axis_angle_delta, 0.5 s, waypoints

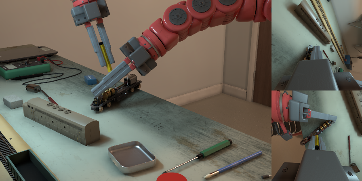R 590 -249 946, -15 30 -94, 93 -28 -23, 10. L 654 -185 899, 79 -22 -57, 43 -45 78, 0. Camera 991 447 1140, -54 -78 -32, -82 58 -3

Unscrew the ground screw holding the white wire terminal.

right position: 0.0 0.0 -0.1; rotation: 0.16 -0.26 0.95 7.8; gripper: 0.1
left position: 0.0 0.0 -0.1; rotation: 0.25 0.97 -0.02 0.2
